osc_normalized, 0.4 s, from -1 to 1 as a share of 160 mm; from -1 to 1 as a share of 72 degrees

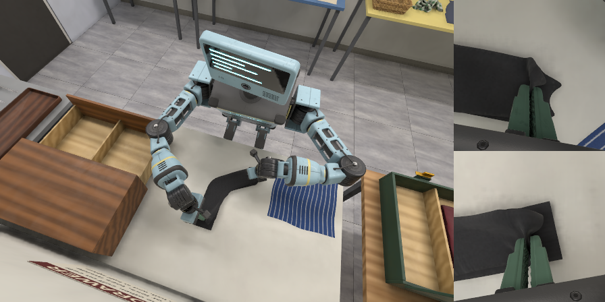R 647 -54 41, 0 34 -94, 100 -2 -1, 5. L 380 112 39, -28 -19 -94, -53 85 -1, 3. Base. Camera 839 70 969, -50 -11 -86, -29 96 5

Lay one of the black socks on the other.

[0.014, 0.025, -0.096, 0.000, 0.000, 0.000, 0.88, 0.016, 0.026, -0.091, 0.000, 0.000, 0.000, 0.98, 0.000, 0.000, 0.000]
